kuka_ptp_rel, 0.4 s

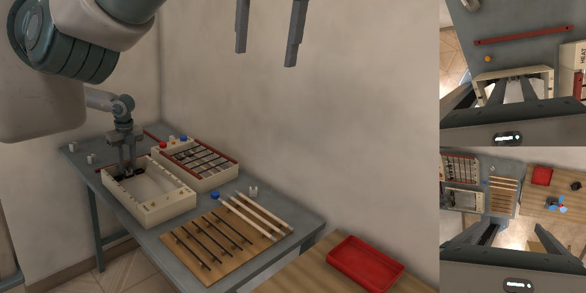R joints -23 132 41 124 128 -77 53, 435 -289 584, 0 0 -100, 0 -100 0, 128. L joints 17 52 -53 116 -137 83 -37, 393 313 32, 0 0 -100, 100 0 0, 36. Torso joints 919. Base. Camera -103 -767 725, 60 66 -45, 76 -65 5

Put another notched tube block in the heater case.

L: PTP_REL {A1 1.69, A2 1.69, A3 1.19, A4 4.41, A5 2.72, A6 3.54, A7 1.71}
